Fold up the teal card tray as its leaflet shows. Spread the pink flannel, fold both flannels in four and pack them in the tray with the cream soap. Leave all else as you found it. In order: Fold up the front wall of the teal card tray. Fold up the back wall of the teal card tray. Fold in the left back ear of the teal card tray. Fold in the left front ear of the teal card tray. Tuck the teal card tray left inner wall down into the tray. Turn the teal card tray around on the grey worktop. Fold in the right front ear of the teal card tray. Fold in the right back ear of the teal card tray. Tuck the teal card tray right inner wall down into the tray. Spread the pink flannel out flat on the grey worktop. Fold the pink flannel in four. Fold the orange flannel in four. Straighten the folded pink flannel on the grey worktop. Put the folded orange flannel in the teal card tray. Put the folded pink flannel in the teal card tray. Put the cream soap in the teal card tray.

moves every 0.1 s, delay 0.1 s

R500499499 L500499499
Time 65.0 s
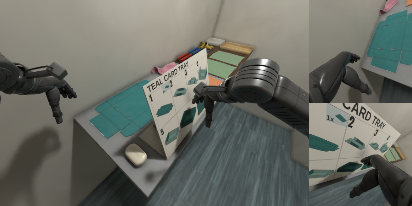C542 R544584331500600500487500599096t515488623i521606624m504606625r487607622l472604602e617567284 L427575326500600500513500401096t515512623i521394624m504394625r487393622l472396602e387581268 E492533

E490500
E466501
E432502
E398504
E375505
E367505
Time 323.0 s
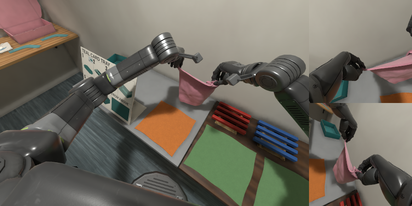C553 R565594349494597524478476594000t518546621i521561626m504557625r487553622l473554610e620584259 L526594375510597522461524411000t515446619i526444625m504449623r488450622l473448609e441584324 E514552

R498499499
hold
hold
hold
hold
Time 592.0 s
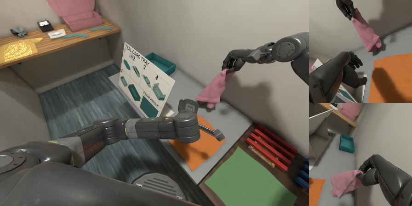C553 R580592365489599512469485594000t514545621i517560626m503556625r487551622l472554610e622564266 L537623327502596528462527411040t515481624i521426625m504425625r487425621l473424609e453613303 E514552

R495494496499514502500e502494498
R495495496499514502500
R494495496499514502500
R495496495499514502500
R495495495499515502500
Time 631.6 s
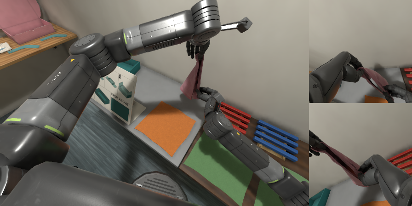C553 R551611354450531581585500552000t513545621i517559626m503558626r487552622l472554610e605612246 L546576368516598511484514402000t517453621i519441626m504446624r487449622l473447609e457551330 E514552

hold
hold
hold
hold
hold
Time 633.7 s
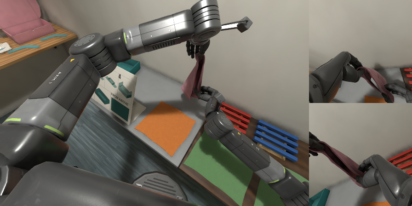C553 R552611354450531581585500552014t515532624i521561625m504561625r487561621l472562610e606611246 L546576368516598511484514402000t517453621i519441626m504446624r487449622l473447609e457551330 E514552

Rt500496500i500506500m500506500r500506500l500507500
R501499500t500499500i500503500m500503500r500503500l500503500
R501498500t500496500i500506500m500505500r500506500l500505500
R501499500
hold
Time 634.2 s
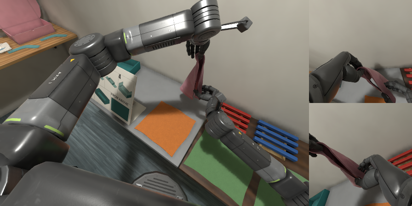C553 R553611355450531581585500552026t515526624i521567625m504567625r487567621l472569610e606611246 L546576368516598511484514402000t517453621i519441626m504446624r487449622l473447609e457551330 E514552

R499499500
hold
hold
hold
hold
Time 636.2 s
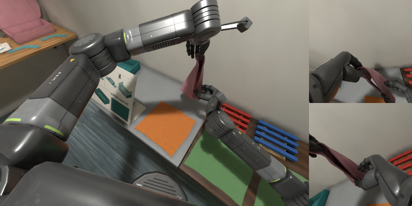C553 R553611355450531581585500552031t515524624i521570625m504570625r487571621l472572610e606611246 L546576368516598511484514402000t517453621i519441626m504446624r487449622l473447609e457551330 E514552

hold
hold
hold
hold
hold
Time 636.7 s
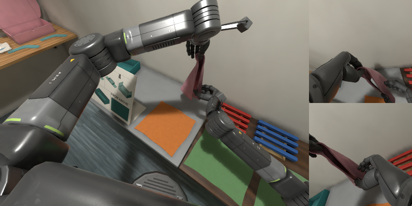C553 R553611355450531581585500552031t515524624i521570625m504570625r487571621l472572610e606611246 L546576368516598511484514402000t517453621i519441626m504446624r487449622l473447609e457551330 E514552

hold
hold
hold
hold
hold
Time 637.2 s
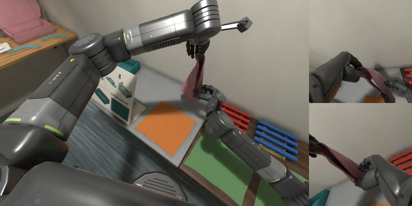C553 R553611355450531581585500552031t515524624i521570625m504570625r487571621l472572610e606611246 L546576368516598511484514402000t517453621i519441626m504446624r487449622l473447609e457551330 E514552

hold
hold
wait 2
R499500498500501500500
R499502497500502500500i500499500r500499500
R499504496500504500500
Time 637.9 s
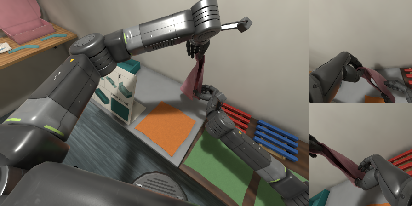C553 R553611355450531581585500552031t515524624i521570625m504570625r487571621l472572610e606611246 L546576368516598511484514402000t517453621i519441626m504446624r487449622l473447609e457551330 E514552

R500506496501505500500t500501500i500501500m500501500l500499500
R500507496500505500500t500501500i500499500m500500501l500500499
R500507495500505500500i500501500m500501500r500499500l500499500e495505498
R500506495500505500500t500504499i500498500m500499500r500495500l500496500
R500507495500505500500t500499500i500499500r501500500l500500501
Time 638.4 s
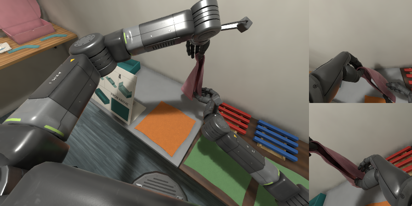C553 R554614353457531585589500546030t515525624i521569625m504570625r487570621l472571609e603614244 L546576368516598511484514402000t517453621i519441626m504446624r487449622l473447609e457551330 E514552

R499506496500504500500t500499500r500501500l500501500
R499504497500503499500
hold
hold
hold
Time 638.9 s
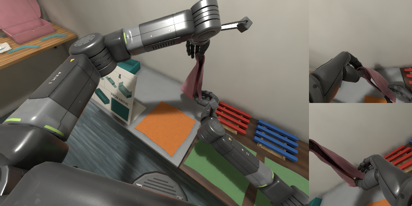C553 R554617352462531587592500540029t515525624i521569625m504569625r487569621l472571609e601616243 L546576368516598511484514402000t517453621i519441626m504446624r487449622l473447609e457551330 E514552

hold
R498499499t500501500r500496500l500496500
Rt501507499i500497500m500498500r500495500l500495500
R497499499t500501500i500499500r500498500l500498500
Rt500503500i500496500m500495500r500497500l500497500
R497498500t499502500i500496500
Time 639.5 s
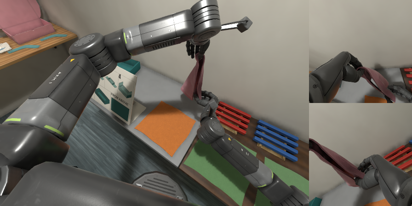C553 R554617352462531587592500540024t516528624i521567625m504568625r487565621l472568609e600616243 L546576368516598511484514402000t517453621i519441626m504446624r487449622l473447609e457551330 E514552

Rt500503500m500495500r500496500l500495500
Rt500503500i500496500m500496500
R498499499t500503500i500496500m500495500r500496500l500496500
Ri500496500m500496500
R497499499t500503500i500496500m500495500r500496500l500496500
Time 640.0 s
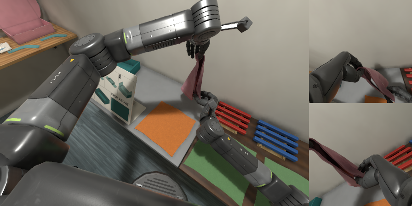C553 R553617352462531587592500540016t515531624i521562625m504562625r487562621l472563609e600617244 L546576368516598511484514402000t517453621i519441626m504446624r487449622l473447609e457551330 E514552

Rt500503500i500496500
R497498499t500503500i500495500m500495500r500495500l500495500
Rt500503500i500495500m500495500r500495500l500494500
R497498499t500503500i500495500m500495500r500495500l500494500
Rt500503500i500495500m500495500r500495500l500494500
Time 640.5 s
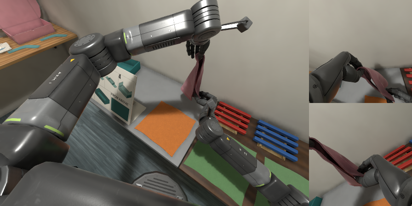C553 R552617352462531587592500540004t515535624i521555625m504554625r487555622l472556610e599617244 L546576368516598511484514402000t517453621i519441626m504446624r487449622l473447609e457551330 E514552

Rt500504500i500494499m500495500r500495500l500495500
Rt500506500i500494499m500494500r500495500
Rt500505499
Rt501517494i499490496m501494496
Rt503531487i498483493m501490494
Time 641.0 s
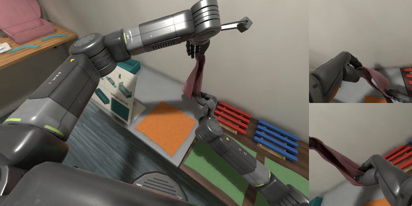C553 R552617352462531587592500540001t515534626i522551626m504550627r487548622l472549610e599617244 L546576368516598511484514402000t517453621i519441626m504446624r487449622l473447609e457551330 E514552

Rt504540480i497479490m501488493
hold
hold
hold
hold
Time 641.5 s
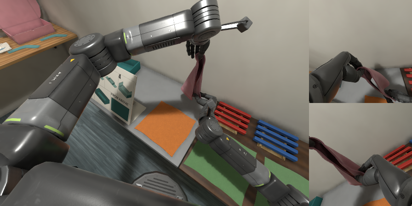C553 R552617352462531587592500540000t516535625i521549625m507550627r487547622l472549610e599617244 L546576368516598511484514402000t517453621i519441626m504446624r487449622l473447609e457551330 E514552

hold
R501497499500499500500
R504495498499498499500
R508492496497497498500
R511491495496496497500
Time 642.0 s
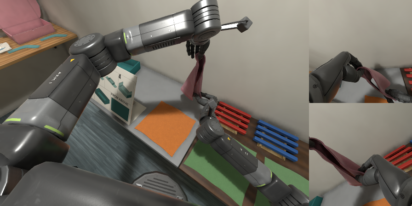C553 R553616352461532586591500541000t516535625i521549625m507550627r487547622l472549610e600616244 L546576368516598511484514402000t517453621i519441626m504446624r487449622l473447609e457551330 E514552

R512490494496495497500
R512490494496494497500
R511490494496494497500e522480497
R511490495496495497500
R509491495496496498500
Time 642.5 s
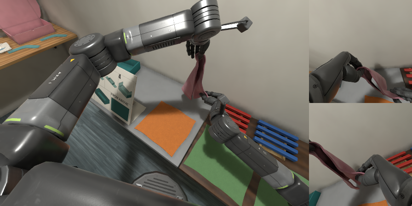C553 R558613349456539581587499549000t516535625i521549625m507550627r487547622l472549610e609609242 L546576368516598511484514402000t517453621i519441626m504446624r487449622l473447609e457551330 E514552

R506493496497497498500
R502496497
hold
R499498499
hold
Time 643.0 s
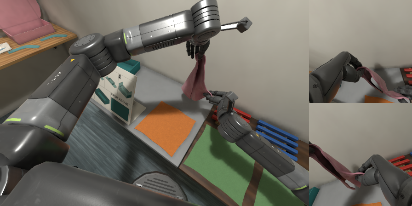C553 R561611348453544577585499552000t516535625i521549625m507550627r487547622l472549610e614604241 L546576368516598511484514402000t517453621i519441626m504446624r487449622l473447609e457551330 E514552

hold
hold
hold
hold
hold
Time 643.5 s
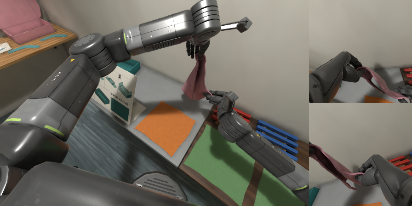C553 R561611348453544577585499552000t516535625i521549625m507550627r487547622l472549610e614604241 L546576368516598511484514402000t517453621i519441626m504446624r487449622l473447609e457551330 E514552

hold
hold
hold
hold
hold
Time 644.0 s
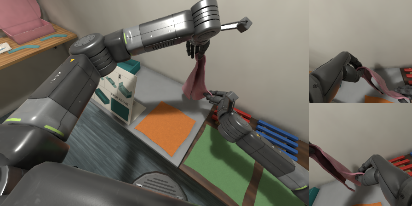C553 R561611348454544577585499552000t516535625i521549625m507550627r487547622l472549610e614604241 L546576368516598511484514402000t517453621i519441626m504446624r487449622l473447609e457551330 E514552

hold
hold
hold
hold
hold
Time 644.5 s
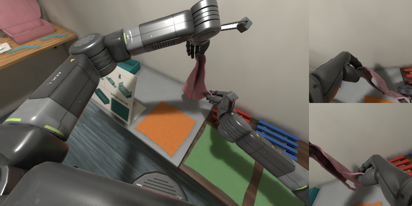C553 R561611348454544577585499552000t516535625i521549625m507550627r487547622l472549610e614604241 L546576368516598511484514402000t517453621i519441626m504446624r487449622l473447609e457551330 E514552

hold
hold
hold
hold
hold
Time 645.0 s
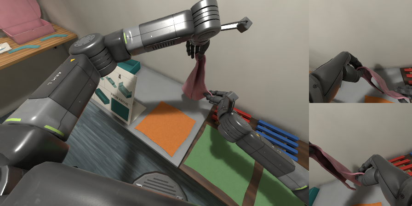C553 R561611348453544577585499552000t516535625i521549625m507550627r487547622l472549610e614604241 L546576368516598511484514402000t517453621i519441626m504446624r487449622l473447609e457551330 E514552

hold
R502495501499498497500 L497500502501500501500
R506490503497497495500 L496502506502501501500
R509487505496496494500 L495504509502501501500e494499500
R509488504496496494500 L494505510502501501500
R509488504496496493500 L494504509502501501500
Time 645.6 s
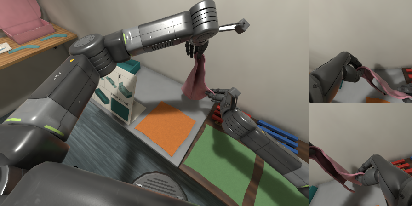C553 R563608349453548574583496555000t516535625i521549625m507550627r487547622l472549610e617601243 L545577371515598513483515403000t517453621i519441626m504446624r487449622l473447609e456552330 E514552

R508489504496496493500 L495506508503502501500
R508488504497496494500 L496504508503502501500
R508488505497496494500 L496504509503502501500
R508489505496496494500 L496504509502501501500
R507490505496497493500 L496505509502501501500
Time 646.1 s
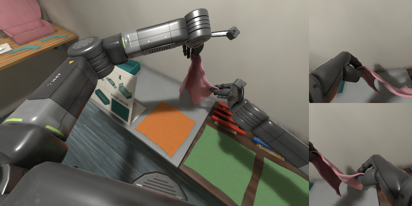C553 R568605351454557568579491561000t517535625i521549625m507550627r487547622l472549610e621594245 L543581376514598517480519404000t517453621i519441626m504446624r487449622l473447609e454553330 E514552

R507491505496497493500 L496505509502501501500
R506491506496496494500 L497504509502501501500
R506492506496496494500 L497504508502502501500
R506492506497496494500 L497504508503502501500
R505493506497496493500 L497504508503501501500
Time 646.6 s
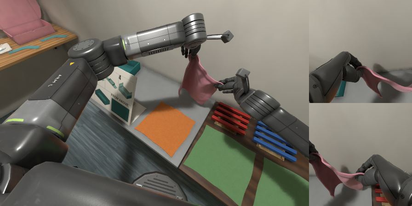C553 R572601354457567561574487566000t517535625i521549625m507550627r487547622l472549610e624587248 L542584380512597519477522405000t517453621i519441626m504446624r487449622l473447609e454555330 E514552

R505494507497496493500 L498504508503501501500
R504495507497497493500 L499505508
R504495507498498494500 L498506508502501501500
R503496507499498494500 L498505509502501501500
R504496507500497494500 L499505508503501501500
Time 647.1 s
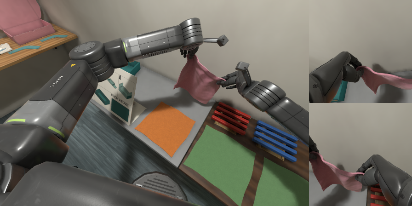C553 R575599358461574555568483571000t517535625i521550625m507550627r487547622l472549610e624584251 L542587385511597523475525406000t517453621i519441626m504446624r487449622l473447609e454556330 E514552

R504496507500497494500 L499504509
R504495508500498494500 L499505508502501500500
R503496508499498494500t503539481 L499504509502501500500
R503497508499498494500 L499505508503501501500
R504497507499497493500 L500505508
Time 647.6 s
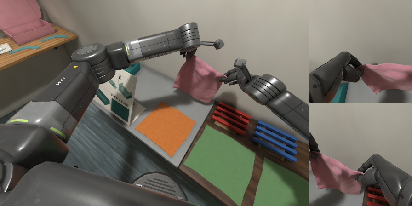C553 R578598362467578553563477574000t517535625i521550625m507550627r487547622l472549610e624582254 L542590390510596526473528408000t517453621i519441626m504446624r487449622l473447609e454558330 E514552

R504497507500497493500 L500506508502501501500
R504496508500498494500 L500505508502501500500
R503497508500498494500 L500505509503501501500
R502497508499498494500 L500505509
R502497508499497493500e500494509 L501505509502501501500
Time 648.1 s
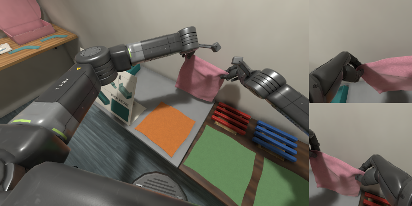C553 R581598366473582551557471577000t517536625i521550626m507550627r487547622l472549610e623580257 L542593394509595529471531409000t517453621i519441626m504446624r487449622l473447609e456559330 E514552

R502497508499498494500e500494509 L501505508502501500500e505500500
R503498509500498494500 L501505508503501500500
R502496509500498494500 L501503508503501500500
R502498508500497494500 L501506508502501501500
R500498505500498496500
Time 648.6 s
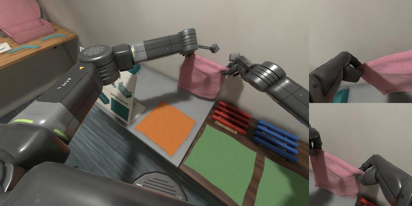C553 R583596370480585549551467579000t517536625i521550626m507550627r487547622l472549610e622576261 L543594399508594533469534411000t517453621i519441626m504446624r487449622l473447609e458559329 E514552

hold
R498499499500500499500
hold
hold
hold
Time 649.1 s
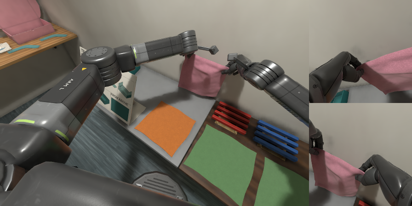C553 R583596371482586548548465580000t518536625i521550626m507550627r487547622l472549610e622576262 L544596400508594533469534411000t517453621i519441626m504446624r487449622l473447609e459559329 E514552

L499499500
hold
R499498500
hold
R499498499
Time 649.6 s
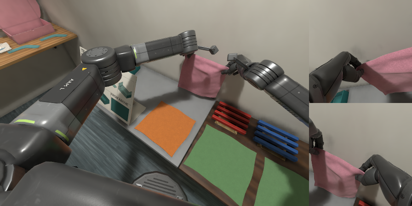C553 R583596371482586548548465580000t517536625i521550626m507550627r487547622l472549610e622576262 L544596401508594533469534411000t517453621i519441626m504446624r487449622l473447609e460559329 E514552

hold
hold
hold
hold
hold
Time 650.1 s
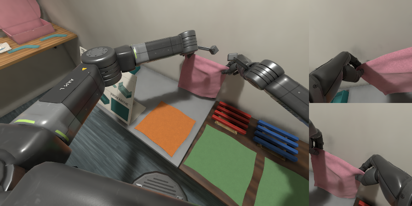C553 R583596371482586548548465580000t517536625i521550626m507550627r487547622l472549610e622576262 L544596400508594533469534411000t517453621i519441626m504446624r487449622l473447609e460559329 E514552

hold
hold
hold
hold
R498502498 L498502498
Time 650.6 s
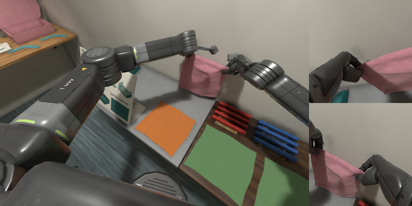C553 R583596371482586548548465580000t517536625i521550626m507550627r487547622l472549610e622576262 L544596400508594533469534411000t517453621i519441626m504446624r487449622l473447609e460559329 E514552

R497505497 L497505497
R497507496500500501500 L497508496
R497507497 L497507496
R497507496 L496507496501500501500
R496508496 L496507496
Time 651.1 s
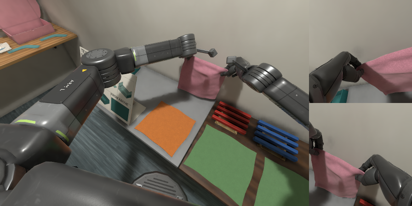C553 R583598370481586548549465580000t517536625i521550626m507550627r487547622l472549610e622577261 L543598399508594533469534411000t517453621i519441626m504446624r487449622l473447609e459561329 E514552

R496508495 L496508495
R496508495 L496508495
R496508495 L495508495
R495508495501500501500 L495508495500500501500
R495508494500499501500 L495509494
